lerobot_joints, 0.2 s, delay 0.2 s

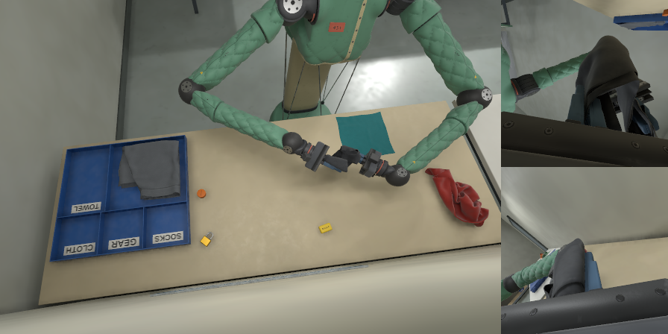R joints 49 61 -60 121 -127 6 -135, 754 -155 285, 61 79 -6, 68 -56 -48, 4. L joints 66 32 -81 93 -20 68 -104, 672 -79 231, -61 -79 -1, 78 -60 17, 4. Torso joints 719. Base. Camera 1086 -522 1237, -37 3 -93, 13 99 -2
{"right_j1.pos": 48.7, "right_j2.pos": 61.4, "right_j3.pos": -60.5, "right_j4.pos": 121.2, "right_j5.pos": -127.2, "right_j6.pos": 6.4, "right_j7.pos": -134.6, "right_grip.pos": 4, "left_j1.pos": 66.1, "left_j2.pos": 32.2, "left_j3.pos": -81.2, "left_j4.pos": 92.9, "left_j5.pos": -19.6, "left_j6.pos": 67.8, "left_j7.pos": -103.8, "left_grip.pos": 4, "t1.pos": 719.1, "forward.pos": 0.0, "left.pos": 0.0, "turn_left.pos": 0.0}

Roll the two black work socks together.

{"right_j1.pos": 52.1, "right_j2.pos": 62.2, "right_j3.pos": -64.2, "right_j4.pos": 120.7, "right_j5.pos": -101.8, "right_j6.pos": 4.8, "right_j7.pos": -122.5, "right_grip.pos": 0, "left_j1.pos": 66.2, "left_j2.pos": 32.3, "left_j3.pos": -81.2, "left_j4.pos": 93.1, "left_j5.pos": -19.6, "left_j6.pos": 67.7, "left_j7.pos": -103.7, "left_grip.pos": 0, "t1.pos": 717.5, "forward.pos": 0.0, "left.pos": 0.0, "turn_left.pos": 0.0}
